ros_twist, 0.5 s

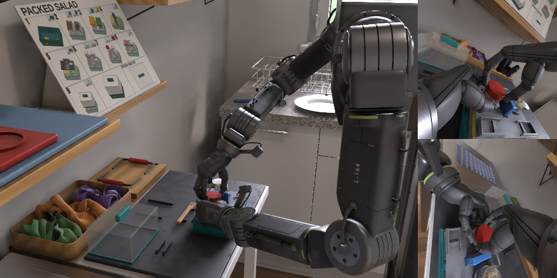R 392 -58 113, 0 0 -100, 74 67 0, 37, tips 11 12 104, 20 59 105, 6 62 105, -8 34 53, -18 33 48. L 392 -55 94, 10 -95 -31, -99 -11 1, 21, tips 14 -16 105, 13 -61 106, 5 -38 53, -9 -36 47, -18 -35 43. Base. Camera 160 960 684, 22 -90 -37, -97 -23 1

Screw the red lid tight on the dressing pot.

right_twist: {linear: {x: 0.001, y: 0.000, z: 0.000}, angular: {x: 0.01, y: -0.01, z: -0.15}}
right_gripper: {position: 0.022}
right_thumb: {thumb_x: 0.004, thumb_y: 0.003, thumb_z: -0.001}
right_index: {index_x: -0.001, index_y: -0.004, index_z: -0.001}
right_middle: {middle_x: 0.000, middle_y: -0.004, middle_z: -0.001}
right_ring: {ring_x: -0.002, ring_y: 0.000, ring_z: -0.003}
right_little: {little_x: 0.000, little_y: 0.000, little_z: -0.003}
left_twist: {linear: {x: 0.000, y: 0.000, z: 0.000}, angular: {x: 0.00, y: 0.00, z: 0.00}}
left_gripper: {position: 0.006}
left_thumb: {thumb_x: 0.000, thumb_y: 0.000, thumb_z: 0.000}
left_index: {index_x: 0.000, index_y: 0.000, index_z: 0.000}
left_middle: {middle_x: 0.000, middle_y: 0.000, middle_z: 0.000}
left_ring: {ring_x: 0.000, ring_y: 0.000, ring_z: 0.000}
left_little: {little_x: 0.000, little_y: 0.000, little_z: 0.000}
cmd_vel: {linear: {x: 0.000, y: 0.000}, angular: {z: 0.000}}
